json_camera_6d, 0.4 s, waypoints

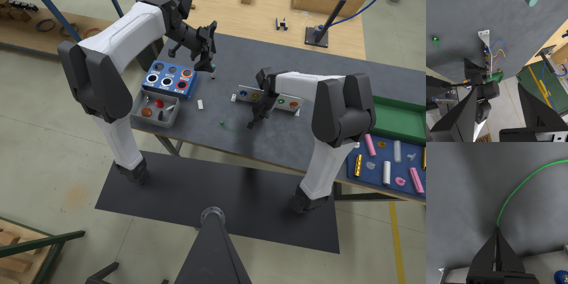R 206 -102 750, 10 26 96, -77 -59 23, 1. L -4 -305 593, 80 15 59, 12 -99 9, 75. Camera 680, 0 -36 -93
{"right": {"position": [0.206, -0.102, 0.750], "rotation": [-0.626, 0.766, -0.143, -0.774, -0.589, 0.234], "gripper": 0.001}, "left": {"position": [-0.004, -0.305, 0.593], "rotation": [-0.595, 0.005, 0.804, 0.118, -0.989, 0.094], "gripper": 0.075}}

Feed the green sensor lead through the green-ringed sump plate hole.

{"right": {"position": [0.237, -0.105, 0.724], "rotation": [-0.402, 0.907, -0.128, -0.914, -0.390, 0.109], "gripper": 0.000}, "left": {"position": [-0.004, -0.305, 0.593], "rotation": [-0.595, 0.003, 0.804, 0.119, -0.989, 0.092], "gripper": 0.075}}
